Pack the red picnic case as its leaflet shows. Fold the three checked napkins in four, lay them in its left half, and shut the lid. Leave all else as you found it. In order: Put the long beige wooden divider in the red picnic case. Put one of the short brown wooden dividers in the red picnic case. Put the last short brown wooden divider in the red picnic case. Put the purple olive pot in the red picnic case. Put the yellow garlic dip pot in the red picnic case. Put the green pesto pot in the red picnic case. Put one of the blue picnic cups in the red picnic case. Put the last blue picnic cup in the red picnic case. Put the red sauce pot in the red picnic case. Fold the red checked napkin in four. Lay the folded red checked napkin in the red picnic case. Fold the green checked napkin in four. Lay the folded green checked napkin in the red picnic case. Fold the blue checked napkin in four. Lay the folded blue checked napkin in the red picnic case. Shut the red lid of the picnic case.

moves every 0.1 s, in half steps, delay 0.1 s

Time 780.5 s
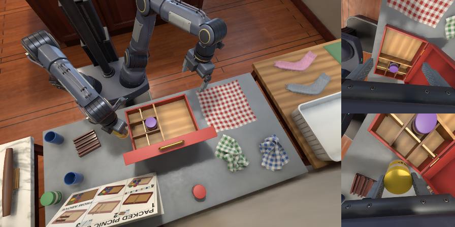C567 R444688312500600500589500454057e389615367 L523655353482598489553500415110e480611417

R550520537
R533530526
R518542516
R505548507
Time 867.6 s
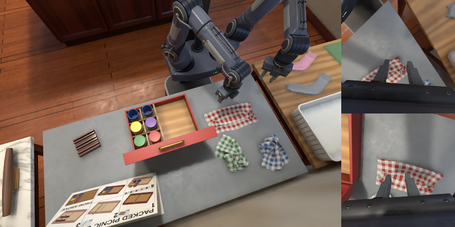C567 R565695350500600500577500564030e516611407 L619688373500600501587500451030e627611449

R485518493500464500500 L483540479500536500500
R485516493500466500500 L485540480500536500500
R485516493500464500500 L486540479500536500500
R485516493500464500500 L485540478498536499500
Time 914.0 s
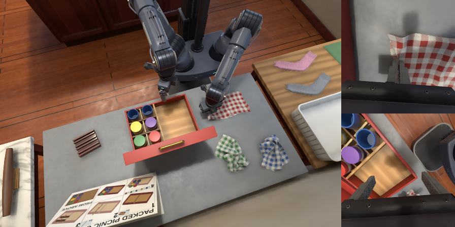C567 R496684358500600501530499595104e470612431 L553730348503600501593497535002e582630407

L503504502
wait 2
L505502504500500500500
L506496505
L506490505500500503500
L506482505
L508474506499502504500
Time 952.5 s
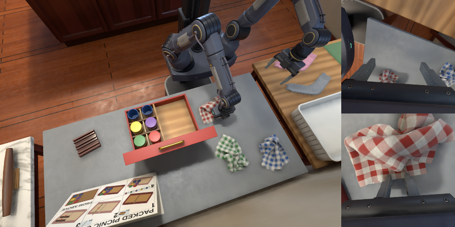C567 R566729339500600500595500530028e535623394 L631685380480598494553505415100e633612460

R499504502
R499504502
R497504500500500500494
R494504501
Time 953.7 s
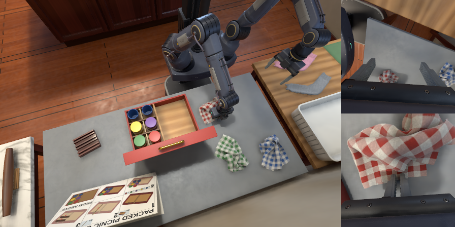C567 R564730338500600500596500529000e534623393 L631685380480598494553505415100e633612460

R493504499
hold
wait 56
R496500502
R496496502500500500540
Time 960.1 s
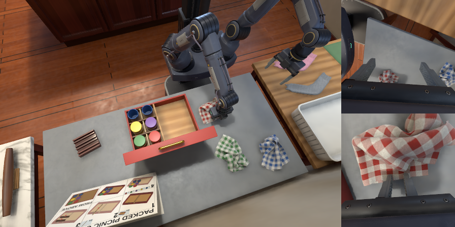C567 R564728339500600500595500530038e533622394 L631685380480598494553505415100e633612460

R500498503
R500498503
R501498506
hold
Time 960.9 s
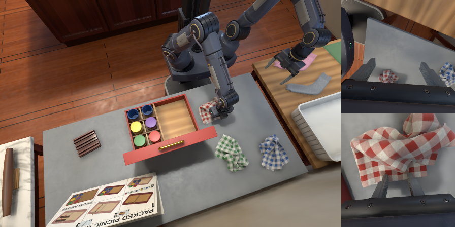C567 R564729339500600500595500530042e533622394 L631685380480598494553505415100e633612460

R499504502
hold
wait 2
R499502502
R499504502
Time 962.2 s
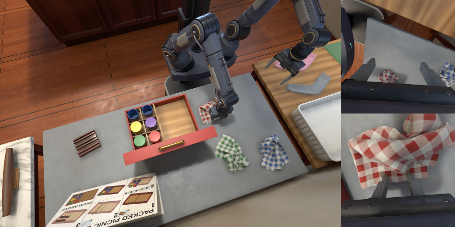C567 R564730339500600500595500530042e534623394 L631685380480598494553505415100e633612460

R493504499500500500490
R492504501
R490506500500500500493
R490506500
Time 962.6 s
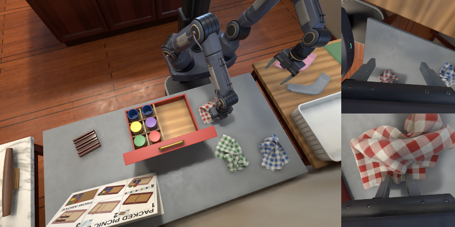C567 R563730339500600500595500530025e533623393 L631685380480598494553505415100e633612460

R490504500500500500496
R490504500
R490506500500500500494
R490506500
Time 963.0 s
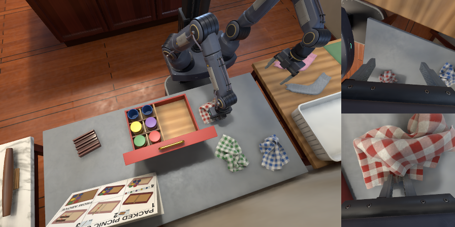C567 R562730339500600500595500530015e533622393 L631685380480598494553505415100e633612460

R490504500500500500495
R489504501
R490506500500500500497
R490506500
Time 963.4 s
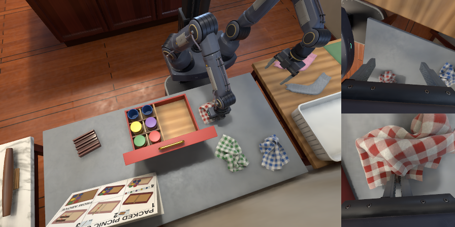C567 R561730338500600500595500530006e532622393 L631685380480598494553505415100e633612460

R490504500
hold
R493506502
hold
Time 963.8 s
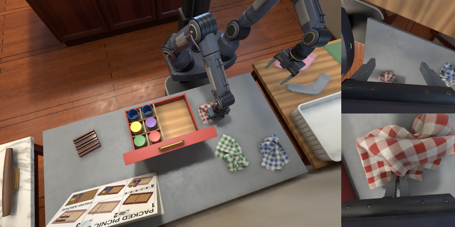C567 R560730338500600499595500530006e531622393 L631685380480598494553505415100e633612460

hold
hold
hold
hold
R496504502
hold
R496506502
hold
hold
hold
hold
hold
hold
hold
hold
hold
hold
R496504502
hold
R496506502
hold
hold
hold
hold
hold
hold
hold
hold
R496504502
hold
R496506502
hold
hold
hold
hold
hold
hold
hold
hold
R496504502
hold
R496506502
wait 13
R496504502
R496502502
R496500502
R496494502501500498500
R496488502502500497495
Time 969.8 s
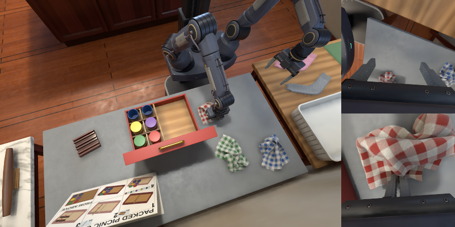C567 R559729338501600500595500530006e531622393 L631685380480598494553505415100e633612460

R497482500502500494500
R497478500502500494500
R496476499502500494500
R496478499502500494500
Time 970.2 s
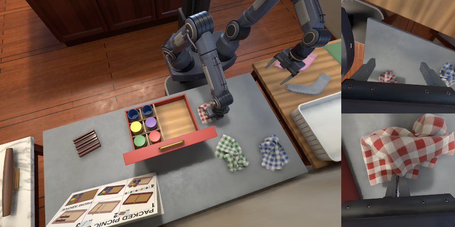C567 R559725338505600502595495530003e527620393 L631685380480598494553505415100e633612460

R497480500
R497484500501502496500
R497488500
R497492500
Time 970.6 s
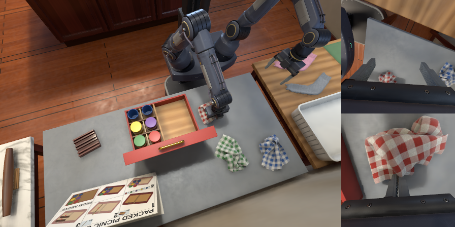C567 R558722338508600503595492529003e524619394 L631685380480598494553505415100e633612460

R499496502
hold
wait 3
R499502502
R499506502
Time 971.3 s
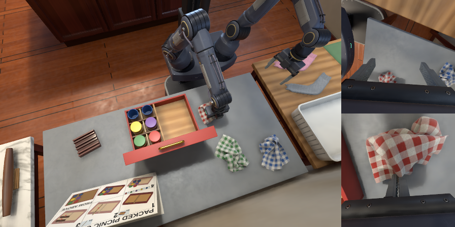C567 R558721338508600503595492529003e524619394 L631685380480598494553505415100e633612460

R500514503
R500518503499498502500
R499520502
R499518502500500503500
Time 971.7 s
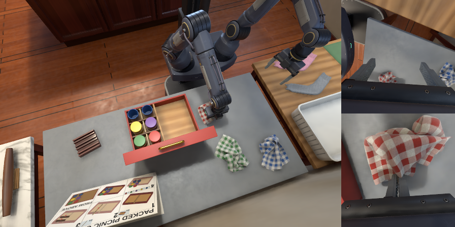C567 R559725338507600502595493530003e526620393 L631685380480598494553505415100e633612460

R499514502
R499508502499500502500
R499504502
hold
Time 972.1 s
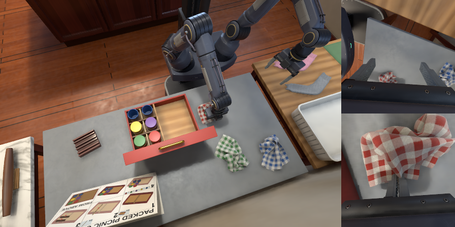C567 R559727338505600502595494530003e527621392 L631685380480598494553505415100e633612460

hold
hold
R499498502500500500521
hold
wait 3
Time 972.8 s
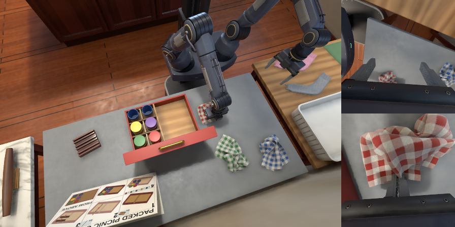C567 R559728338505600502595494530017e527621392 L631685380480598494553505415100e633612460

hold
R499496502
R499492502
R499486502
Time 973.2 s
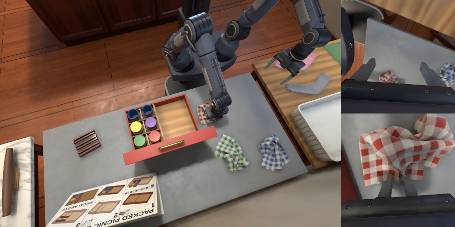C567 R559727338505600502595494530024e527621392 L631685380480598494553505415100e633612460

R499478502
R499470502
R499462502
R498458503500498500540
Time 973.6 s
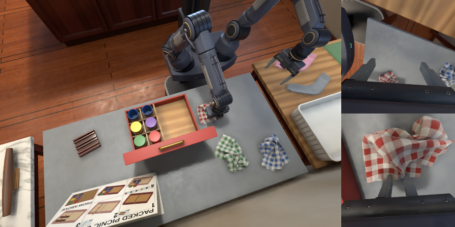C567 R559722338505600502595494530024e525619395 L631685380480598494553505415100e633612460

R498454506499496502540
R497448513499494502540
R496444518499490502540
R495440522499486502540
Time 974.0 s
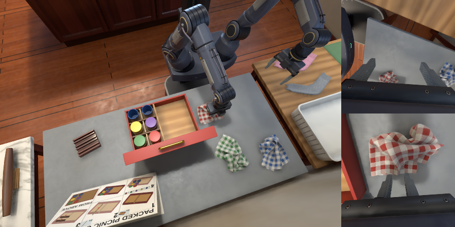C567 R558712340504600501594495533041e521615400 L631685380480598494553505415100e633612460

R496436525498484503540
R495436526499484504537
R493436528499482504500
R495442526499484502500
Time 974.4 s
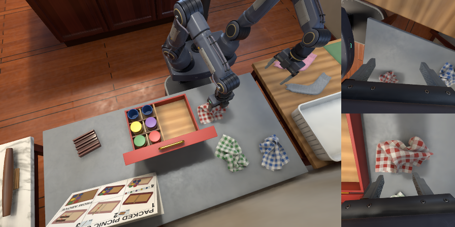C567 R557698345502600501590498544071e515611406 L631685380480598494553505415100e633612460

R495450522499486502500
R496462518500490503500
R499474512500494503500
R498484506499496502500
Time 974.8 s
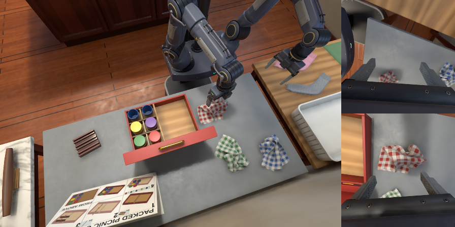C567 R557689349500600500585500552100e511610410 L631685380480598494553505415100e633612460

hold
hold
hold
hold
R489498504500496500500
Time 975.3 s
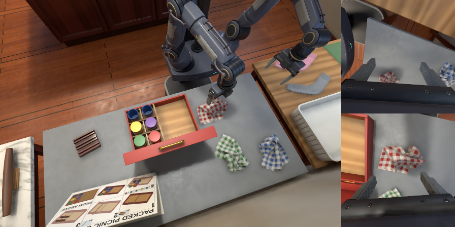C567 R557687349500600500584500554100e511610410 L631685380480598494553505415100e633612460

R474496507500492500500e487494510
R454492513500486500500 L494500501
R439492516501480498500 L491502498500502500460
R418490517501476498500 L479506491501504498460
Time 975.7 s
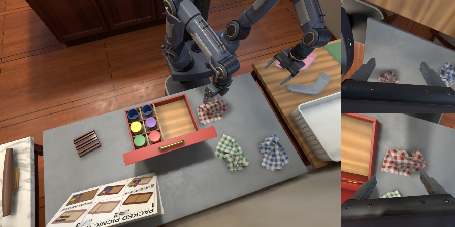C567 R548686351500600500579500562100e504608413 L630686380480598494552506415100e633612459

R408488519500472500500 L466510481501504496460
R404488521500470500500 L448518472501506493500
R401488522500468500500 L433524465501508493460
R401488522500468500500 L424528458501510493460
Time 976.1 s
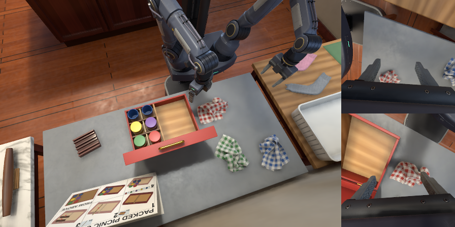C567 R528684355501600500563499578100e487608420 L620690374484599496549504413063e633613452

R404488521500470503500 L422530457501510493500
R407486521500470503500 L421530455501510493500
R409486522500470500500 L422530457502512491500
R416488520500472500500 L419530457500512490500
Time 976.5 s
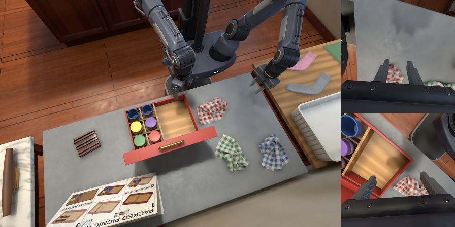C567 R507681359501600500543500590100e472611429 L603696363489599499541503409037e631616437

R431492517502478501500 L419530457499510492500
R453494511502484501500 L421530455499510492500
R469496506500490500500 L421532455501510493500
R483496505 L425534459501510493500
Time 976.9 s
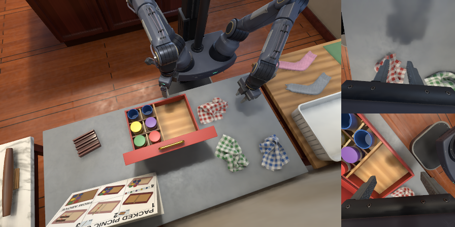C567 R496680361501600500531499595100e466614434 L586703354496600500534501406037e622621420

L434536464501508493500
L445538470499506494500
L457542474500504497500
L471542482
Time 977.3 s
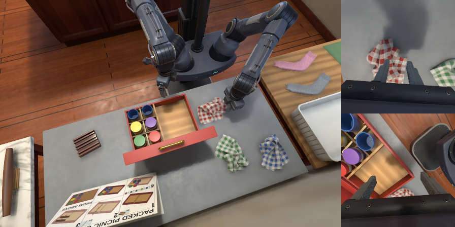C567 R495680361501600500531499595100e466614434 L573712346500600501530501405037e613628409

L480542487
L486540492
L491536495
L496534499
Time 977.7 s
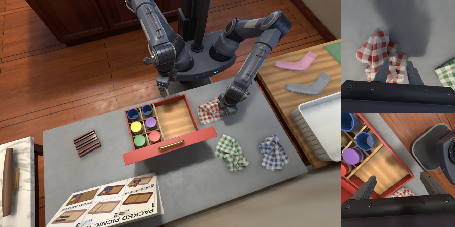C567 R495680361501600500531499595100e466614434 L570721344500600501530501404037e610632404

L499530502
L500526503
L502520501
L503514502
